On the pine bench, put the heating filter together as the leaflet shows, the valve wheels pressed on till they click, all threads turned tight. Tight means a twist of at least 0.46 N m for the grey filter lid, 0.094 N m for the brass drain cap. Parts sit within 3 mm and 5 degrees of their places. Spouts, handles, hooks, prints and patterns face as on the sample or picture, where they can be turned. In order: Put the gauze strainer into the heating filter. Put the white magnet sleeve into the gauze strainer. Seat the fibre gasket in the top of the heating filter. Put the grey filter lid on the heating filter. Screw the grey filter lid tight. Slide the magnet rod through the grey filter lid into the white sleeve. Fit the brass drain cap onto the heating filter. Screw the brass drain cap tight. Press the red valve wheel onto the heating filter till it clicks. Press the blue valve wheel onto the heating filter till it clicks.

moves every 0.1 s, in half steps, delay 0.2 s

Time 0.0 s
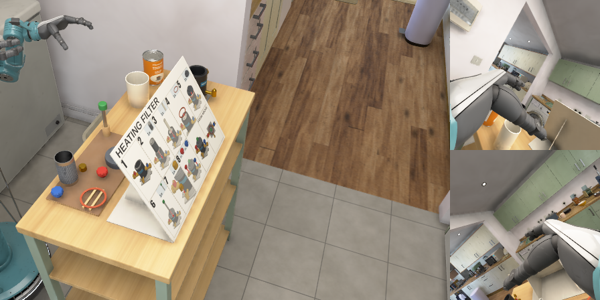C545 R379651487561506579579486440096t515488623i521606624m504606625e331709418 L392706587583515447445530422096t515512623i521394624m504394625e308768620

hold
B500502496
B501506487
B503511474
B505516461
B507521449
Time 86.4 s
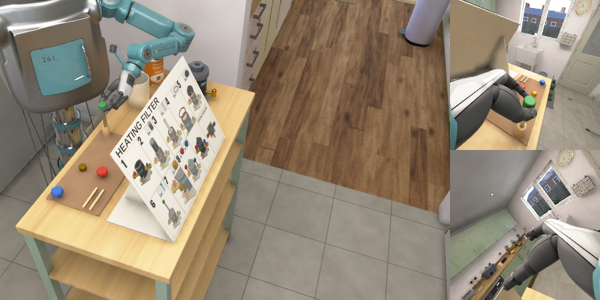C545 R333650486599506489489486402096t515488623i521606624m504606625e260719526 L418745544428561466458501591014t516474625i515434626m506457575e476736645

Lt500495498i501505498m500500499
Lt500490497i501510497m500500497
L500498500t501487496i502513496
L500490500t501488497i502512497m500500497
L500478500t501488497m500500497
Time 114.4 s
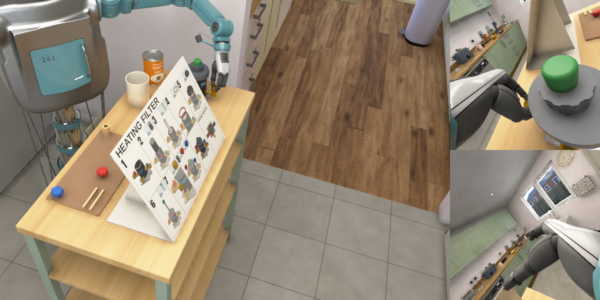C545 R333650486599506489489486402096t515488623i521606624m504606625e260719526 L512762602478598497481499598010t515472625i515437625m506456573e475710684

L498502493500610500500i503516494m500500497
L498502493500614500500m500500497
L497500495500606500500t500486496i502512496m500500498
L495498497500568500500t500495499i500504499m500500501
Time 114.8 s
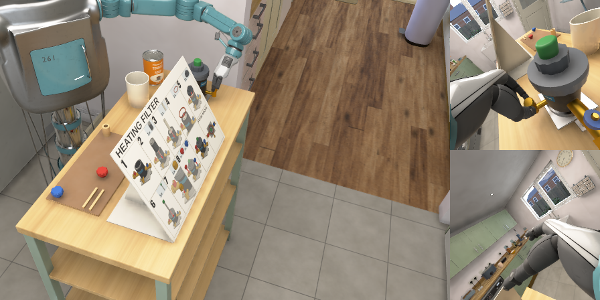C545 R333650486599506488489486402096t515488623i521606624m504606625e260719526 L512762602481597512557500582010t516471624i516437625m506456570e481715659

L499498498502518500500t500501500i500499500m500500502
L502498500502458499500i500498500e502494560
L503500503502412499500t500501500i500498500
L502500507500390500500t499501499i499497500
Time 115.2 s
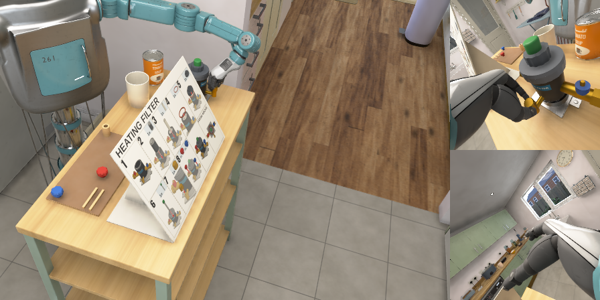C545 R333651486599506489489486402096t515488623i521606624m504606625e260719526 L512762601482597513555499584013t516474625i516436625m506456571e482714652

L503498505498386500500t500503499i499496500
L501498504498392500500t500502500
L499498504498400500500t500500501i500499500m500500503
L499500504498428500500t500496500i500504500
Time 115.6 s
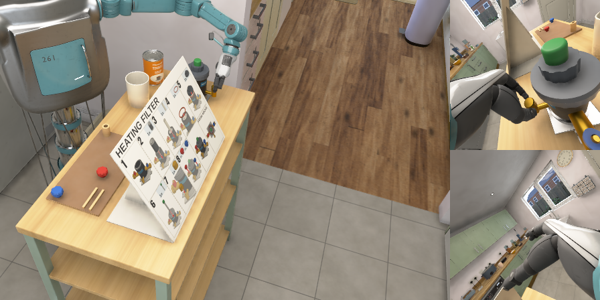C545 R333650486599506489490486402096t515488623i521606624m504606625e260719526 L512762602478597497479499598017t515476624i515432625m506456571e476711680

L500500502498468500500t500494500
Lt500494500i500504500m500500501
Lt499500500i501504500
L500502498500524500500i501504500
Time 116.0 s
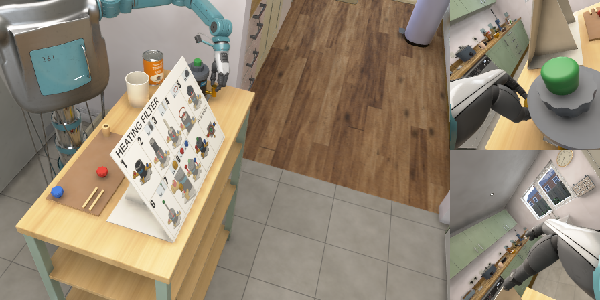C545 R333650486599506489489486402096t515488623i521606624m504606625e260719526 L512762602480597491457500590012t515473625i515436625m506456574e473709688

L501502496500560500500t500494498i500503499
L501502494500588500500t501487497i501508497m500500498
L499500494500604500500t502481495i502514495m500500497e535522395
L498500493500610500500t501481495i502515495m500500497
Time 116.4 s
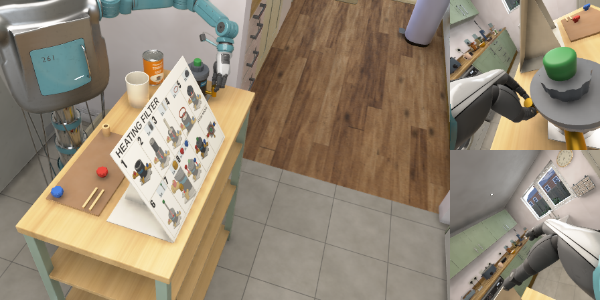C545 R333650486599506489489486402096t515488623i521606624m504606625e260719526 L512762602478597501503500600010t516472624i515437625m506456573e477712679

L498500493500614500500m500500497
L495500495500600500500m500500497
L495498497502560500500m500500497
Lm500500497
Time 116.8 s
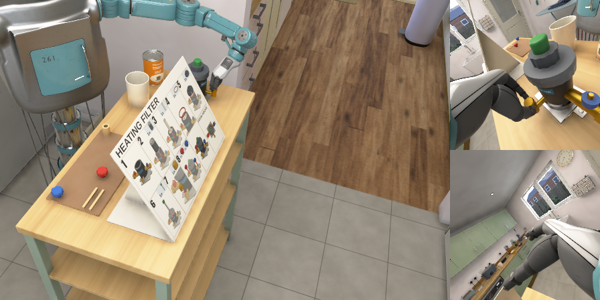C545 R333651486599506488489486402096t515488623i521606624m504606625e260719526 L512762602484598515569501572010t516472625i515438625m507456570e481715650

hold
Lm500500497
Lt501488497i502510497m500500498
Lt500497499i500502499m500500501
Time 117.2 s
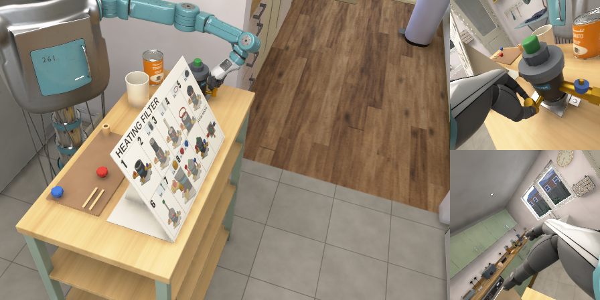C545 R333650486599506489489486402096t515488623i521606624m504606625e260719526 L512762602484597516572500569010t515472625i515438625m507456566e481714646

L500498500500486500500t500501500i500499500
L502498500500444500500t500501500i500498500e500496586
L503500503500406498500t500501500i500498500
L502500507500388500500t501501500i500497500
L501498506498388500500t501502500i500497500
